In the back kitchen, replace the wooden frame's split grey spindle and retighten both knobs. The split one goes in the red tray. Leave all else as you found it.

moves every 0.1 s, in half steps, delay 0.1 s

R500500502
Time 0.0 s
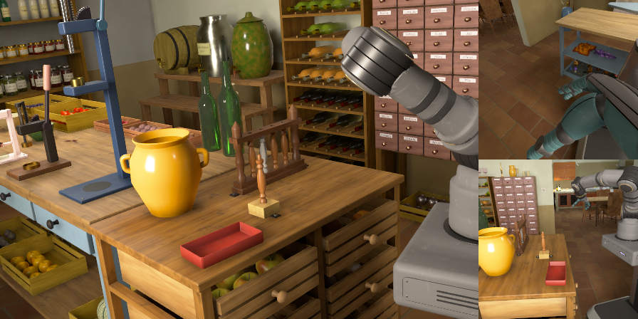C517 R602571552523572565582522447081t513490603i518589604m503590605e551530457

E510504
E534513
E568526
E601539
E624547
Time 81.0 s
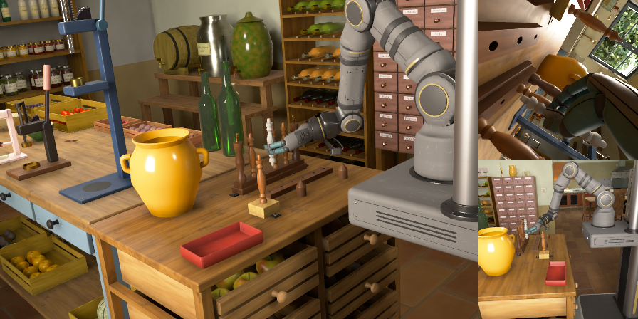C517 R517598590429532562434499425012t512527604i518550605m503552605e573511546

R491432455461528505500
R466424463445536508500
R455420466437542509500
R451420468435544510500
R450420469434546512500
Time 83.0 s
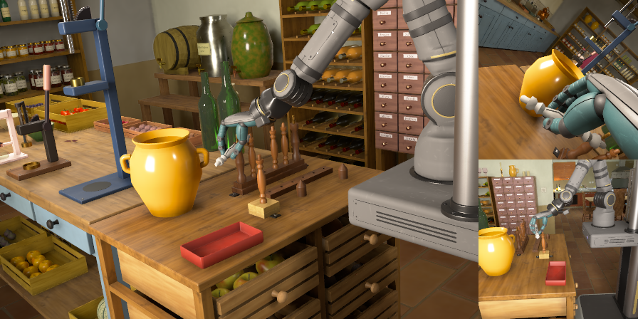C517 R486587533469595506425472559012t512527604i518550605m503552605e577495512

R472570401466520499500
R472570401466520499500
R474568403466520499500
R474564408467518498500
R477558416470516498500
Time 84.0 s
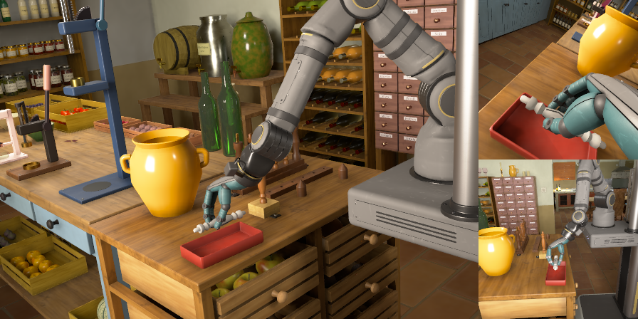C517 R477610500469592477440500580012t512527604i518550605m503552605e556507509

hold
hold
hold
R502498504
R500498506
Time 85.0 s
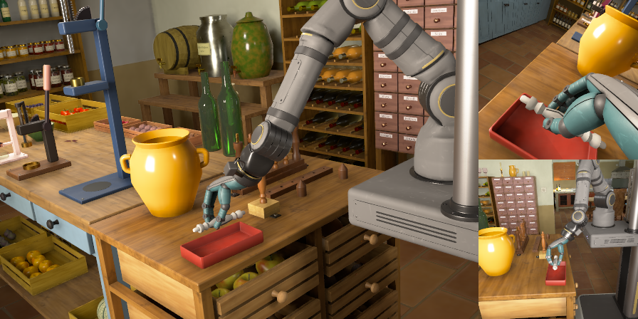C517 R477609501469592477440500580012t513527604i518550605m504552605e557507510

R502502501501502498500
R500510500501504496500
R500520500502506494500
R498530499504506493500
R498536499504506493500
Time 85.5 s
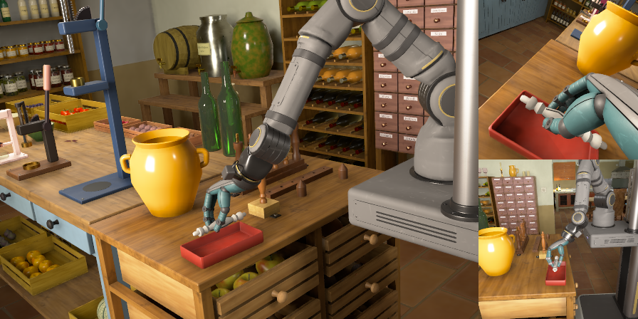C517 R477612501471594479442500581012t513527604i518550605m504552605e554509509

R500538500
R502536501
R502532501
R502526501
R502518501
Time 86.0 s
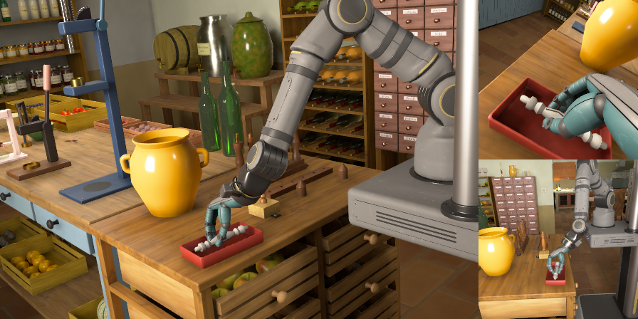C517 R477620500473594481443501582012t513527604i518550605m504552605e549514508

R502510501
hold
hold
hold
Re497506524
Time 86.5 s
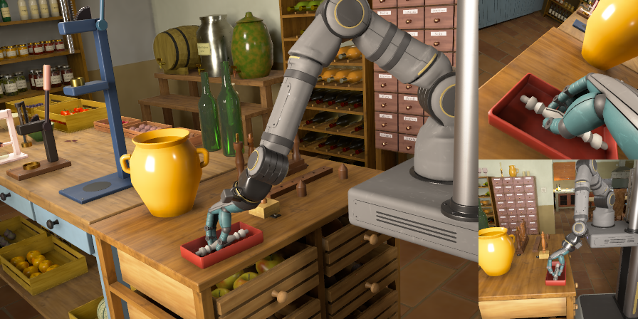C517 R477622500473594481443501582012t513527604i518550605m504552605e549515508

Re493514550
Re492524573
Re493532578
Re494538580
Re496546581
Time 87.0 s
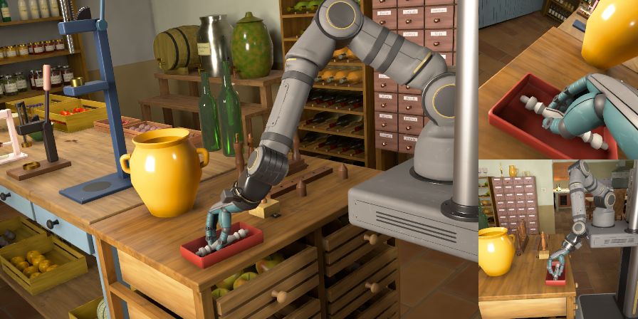C517 R477622500473595481444501583012t513527604i518550605m504552605e547520522

Re497554582
Rt500512496i499494498m500496499e500562579
Rt500505498i500497499m500498499e501550557
Rt500499500i500501500m500501500
hold
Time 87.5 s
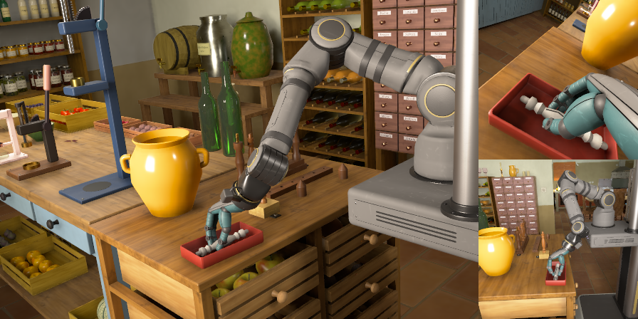C517 R477622501473594481444501583014t513525604i518550605m504552605e547530536

Rt500499500i500502500m500502500
R502496501t500498500i500502500m500503500
R502488501t500496500i500505500m500505500
R502474501t500493500i500509500m500509500
R502458501m500506500
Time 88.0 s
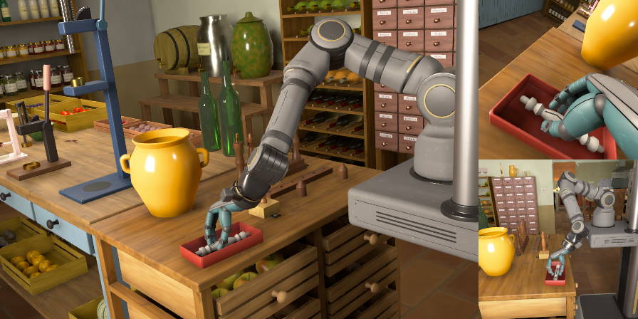C517 R477619500473594481443501583026t513520604i518558605m504559605e548529536

R502444504502496501500m500504501
R505436510506492502500
R516426524518480507500e546444508
R528418541532466512500e566430507
R538412554544452517500e585418503
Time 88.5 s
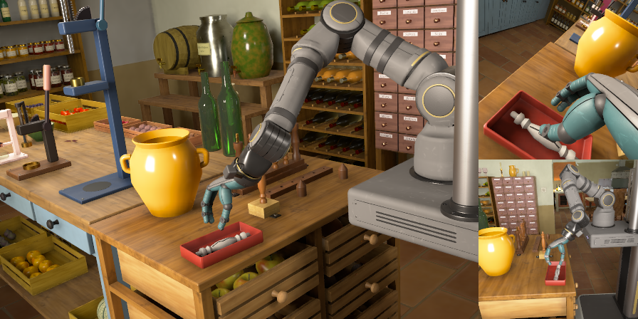C517 R479606504471595487435491576032t513517604i518561605m504562606e556518537

R542410558549446519500e600412492
R545412561548448518500e609414481
R545418564543450514500e615420468
R547430571534460503500e617428448
R549444577525470493500e610438429
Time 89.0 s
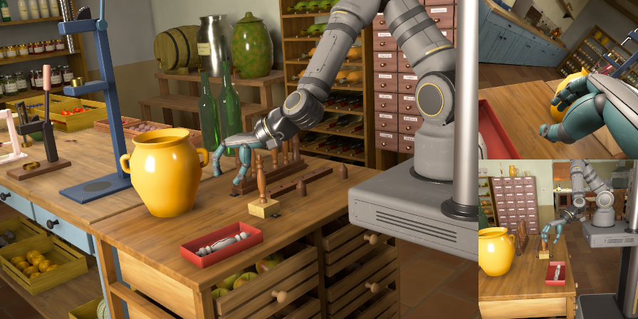C517 R488587518461592506416462538032t513517604i518561605m504562606e581499533

R554464590510488477500
R559482599496502462500
R559496602488512453500
R556502597484516451500
R544502578485516460500
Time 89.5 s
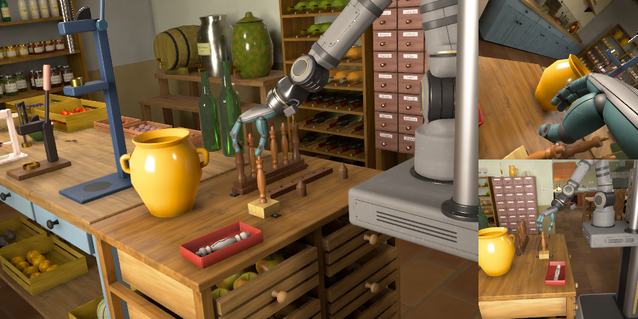C517 R501583538486599505408485536032t513517604i518561605m504562606e591492508

R531502556488512471500
R516502530493508483500
hold
hold
hold
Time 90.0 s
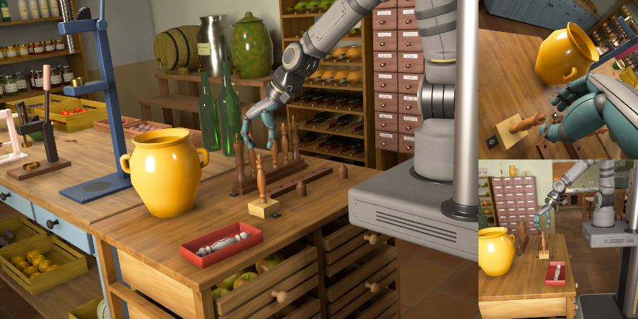C517 R506583545500600500409500542032t513517604i518561605m504562606e584493499

R500504503
R499510504
R497522503
R495534503
R495548503
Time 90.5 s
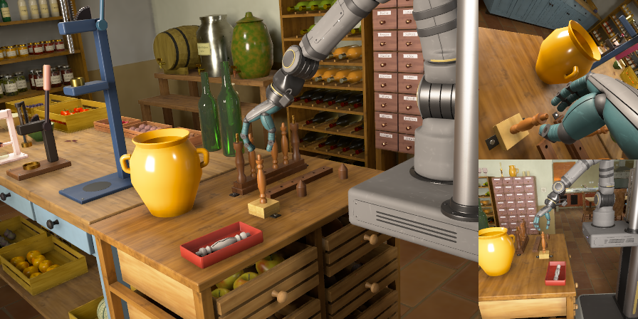C517 R505586545500600500409500542032t513517604i518561605m504562606e582493501

R497558503
R500562503e462512522
R504562501e457516513
R503560500
R502554501
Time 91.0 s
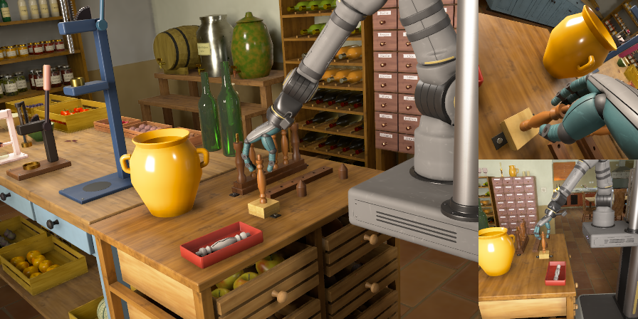C517 R505600545500600500409500542032t513517604i518561605m504562606e573496504

R500540503e451526471
R499524504e466522473
Re480512483
R500504503500500500500
hold
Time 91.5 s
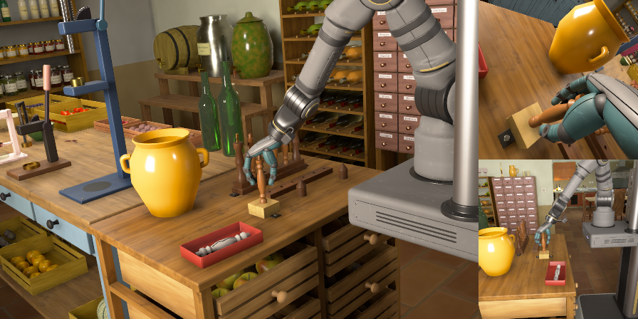C517 R505606545500600500409500542032t513517604i518561605m504562606e566500500

hold
hold
hold
hold
hold
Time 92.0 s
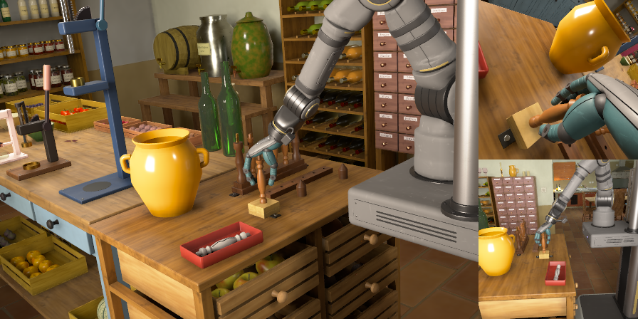C517 R505606545500600500409500542032t513517604i518561605m504562606e566500499

R500500500
hold
hold
hold
Rt500503500i500498500m500497500
